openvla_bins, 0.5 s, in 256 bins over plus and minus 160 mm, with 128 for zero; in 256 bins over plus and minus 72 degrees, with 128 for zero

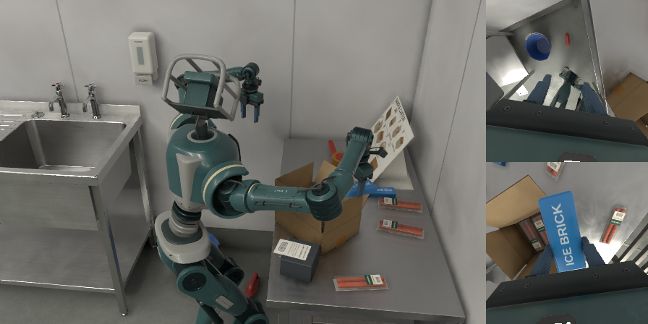R 374 87 1584, 4 78 62, 44 55 -71, 53. L 30 -193 2031, -1 86 51, 77 33 -54, 59. Base. Camera 1174, -2 -86 -52

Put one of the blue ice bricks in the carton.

50 87 211 130 112 127 104 128 128 128 128 128 128 137 128 128 128
